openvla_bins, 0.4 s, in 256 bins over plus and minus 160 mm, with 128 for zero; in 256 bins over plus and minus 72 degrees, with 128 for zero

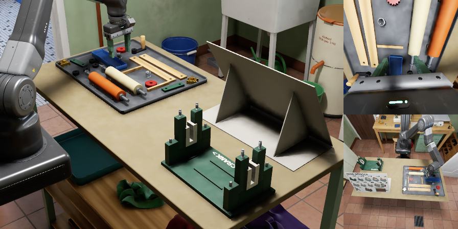R -205 -247 1952, 1 86 51, -69 37 -62, 72. Base. Camera 890, -1 -86 -51

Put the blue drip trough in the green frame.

96 115 190 127 139 135 166 128 128 128
